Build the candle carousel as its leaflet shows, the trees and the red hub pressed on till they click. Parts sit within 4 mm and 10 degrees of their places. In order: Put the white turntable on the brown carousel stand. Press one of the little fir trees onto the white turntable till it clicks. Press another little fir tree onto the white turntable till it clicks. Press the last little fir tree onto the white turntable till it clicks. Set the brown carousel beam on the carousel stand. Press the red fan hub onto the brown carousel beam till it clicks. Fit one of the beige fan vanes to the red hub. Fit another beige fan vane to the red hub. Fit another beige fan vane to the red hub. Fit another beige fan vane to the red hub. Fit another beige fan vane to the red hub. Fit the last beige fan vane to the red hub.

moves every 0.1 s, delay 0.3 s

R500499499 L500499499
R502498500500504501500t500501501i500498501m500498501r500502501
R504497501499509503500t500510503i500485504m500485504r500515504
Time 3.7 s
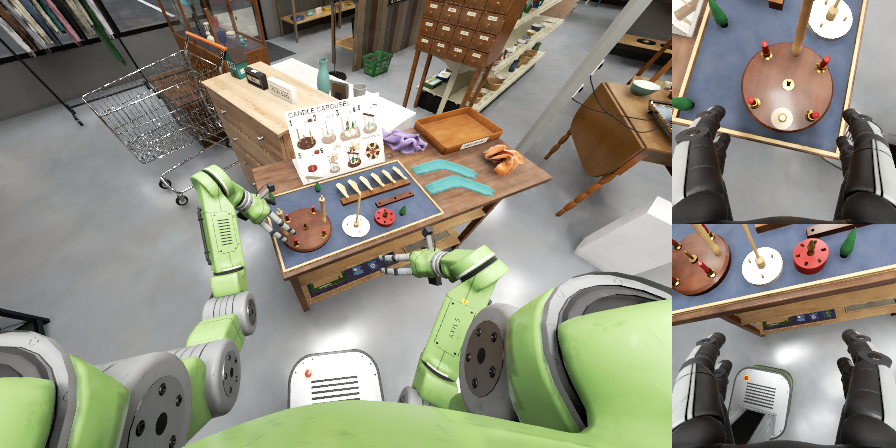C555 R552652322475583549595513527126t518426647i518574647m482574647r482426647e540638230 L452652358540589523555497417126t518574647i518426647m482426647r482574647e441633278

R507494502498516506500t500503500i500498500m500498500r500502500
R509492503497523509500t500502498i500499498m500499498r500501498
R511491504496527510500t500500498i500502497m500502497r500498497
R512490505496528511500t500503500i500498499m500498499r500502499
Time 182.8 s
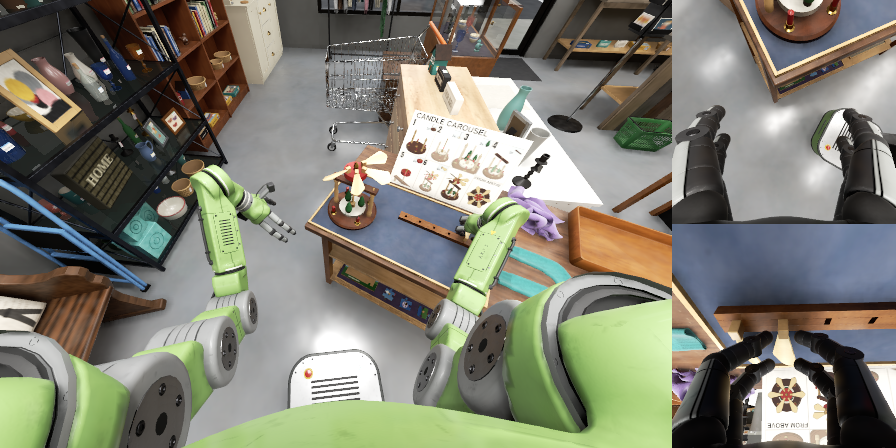C555 R620669357523589539413500550023t519481646i518520647m482519647r482481647e564632270 L452652358540589523555497417126t518574647i518426647m482426647r482574647e440636279

R499499499
Rt499502500i500496500m500497500r500503500
Rt499505500i500494500m500495500r500505500
Ri500494500m500495500r500505500
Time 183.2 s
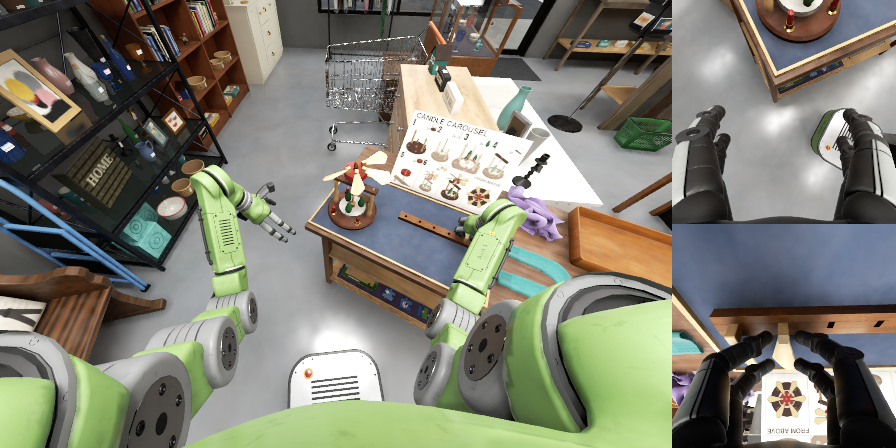C555 R621671357523589539413500550023t519481646i518520647m482519647r482481647e564632270 L452652358540589523555497417126t518574647i518426647m482426647r482574647e440636279

Rt500505500i500494499m500495500r500505500
Rt500505500i500494499m500495500r500505500
Rt500505500i500494500m500495500r500505500
Rt500499500i500499500m500495500r500505500
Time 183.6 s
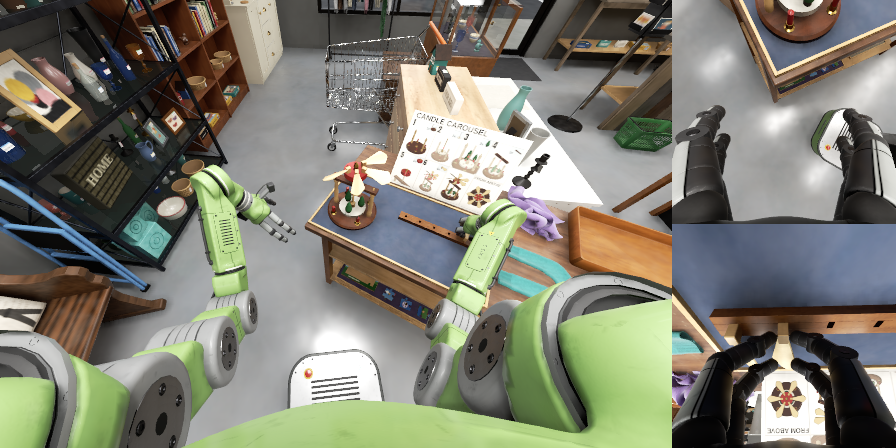C555 R621671357523589539413500550011t518486646i518513647m482514647r482486647e564632270 L452652358540589523555497417126t518574647i518426647m482426647r482574647e440636279

Rm500495500r500505500
Ri500500499m500494500r500506500
Rt500506498i500493498m500496498r500504498
Rt500510497i500486495m500491495r500509495
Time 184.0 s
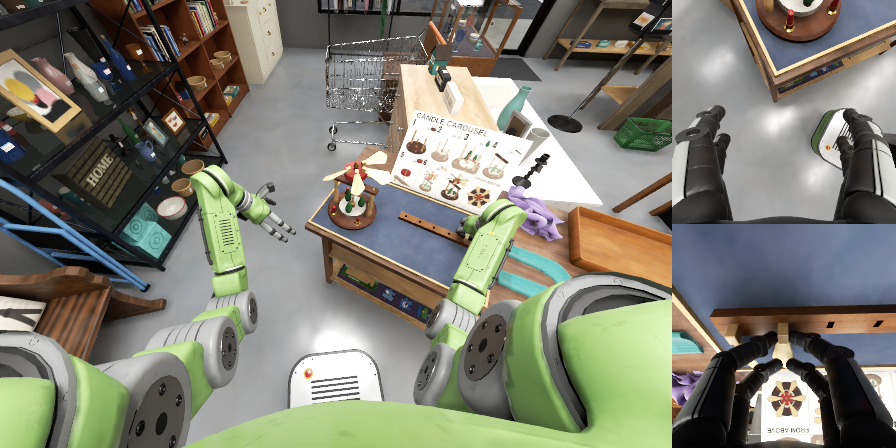C555 R621670357523589539413500550010t518486647i518512647m482508647r482492647e564632270 L452652358540589523555497417126t518574647i518426647m482426647r482574647e440636279

Rt500513495i500481492m500485492r500515492
Ri500481491m500486492r500514492
R500498499t500513495
R500496499m500486493r500514493
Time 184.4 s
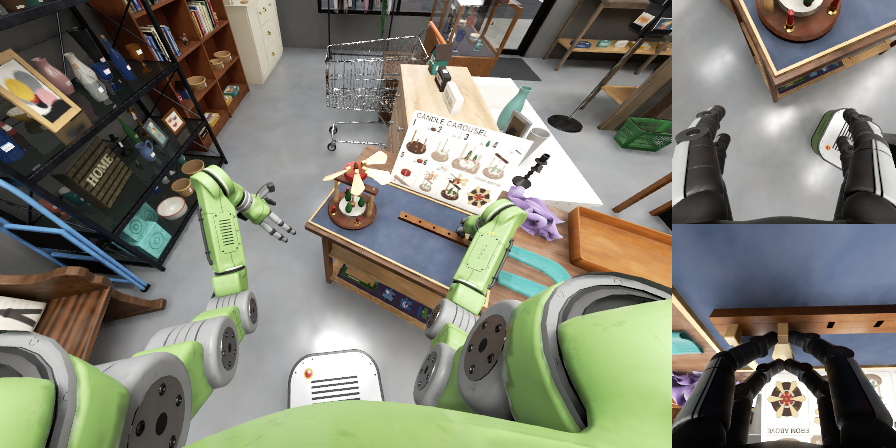C555 R621671357523589539413500550007t518488647i518511647m482506646r482494646e564632270 L452652358540589523555497417126t518574647i518426647m482426647r482574647e440636279

R500493499
R499491499
R499490499
R499490499
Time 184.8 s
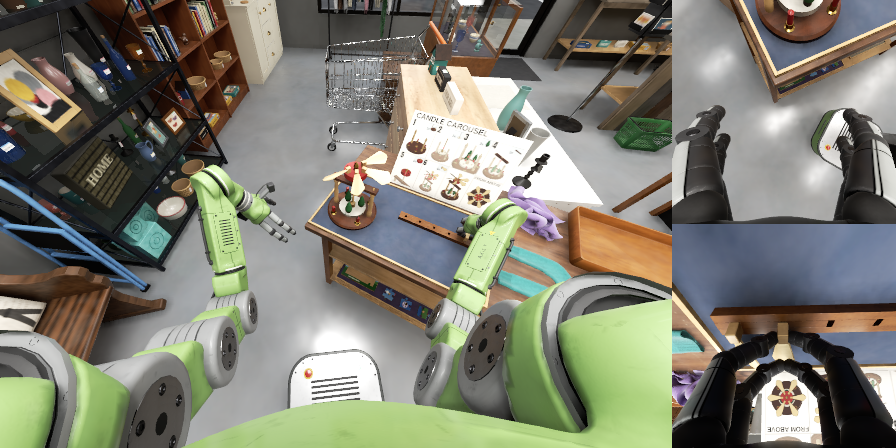C555 R621669357523589539413500550006t518488647i518511647m482505645r482495645e564632270 L452652358540589523555497417126t518574647i518426647m482426647r482574647e440636279

R500493499
hold
hold
hold
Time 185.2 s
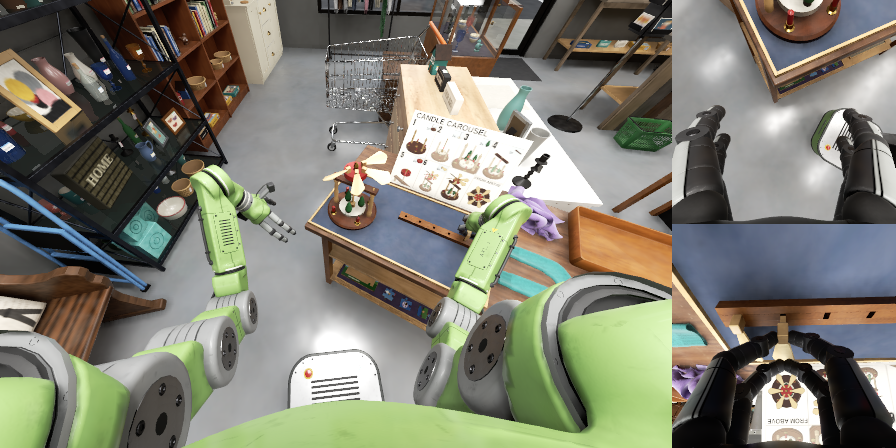C555 R621666357523589539413500550006t518488647i518511647m482506645r482495645e564631271 L452652358540589523555497417126t518574647i518426647m482426647r482574647e440636279

R493491502500499500500e499494502 Le500500501
R485483506500498500500
R474475512500496500500
R466471516500495500500
R461469519500494500500
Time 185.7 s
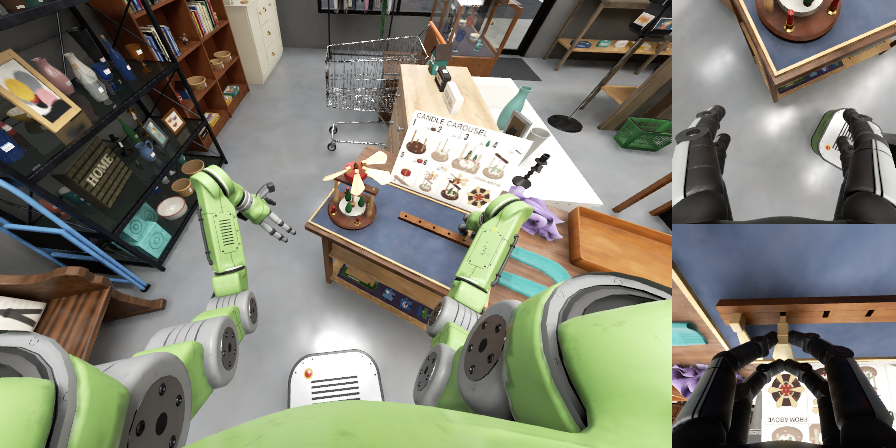C555 R619663358522589539413500549006t518488647i518511647m482506645r482495645e564629271 L452652358540589523555497417126t518574647i518426647m482426647r482574647e440636279

R459469520501494500500
R459469521501493500500
R459469520500493500500
R459470520500494500500
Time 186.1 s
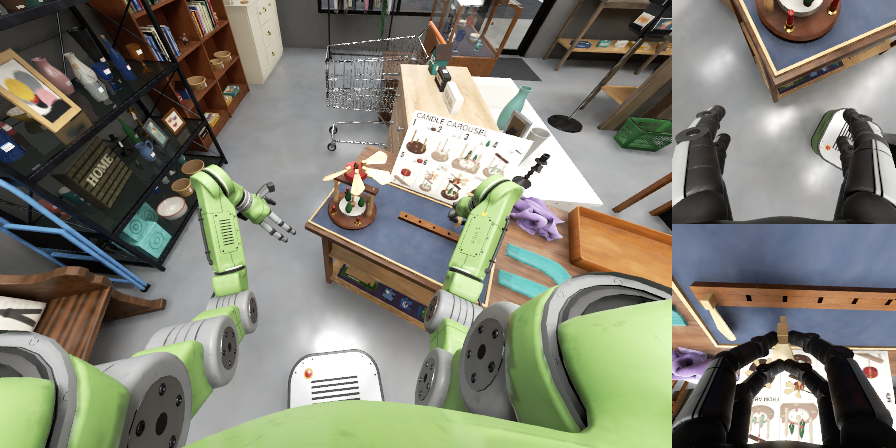C555 R604652366520589541409501542006t518488647i518511647m482506645r482495645e561625276 L452652358540589523555497417126t518574647i518426647m482426647r482574647e440636279

R459470520501494501500
R459470520501493501500
R459470520501493500500
R459470520501494500500
